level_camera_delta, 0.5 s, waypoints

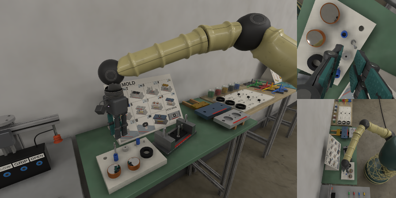R -124 335 483, 0 100 0, -69 0 73, 24. Camera 475, -1 38 92, 100 2 0

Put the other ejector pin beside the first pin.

R464514486501500501500
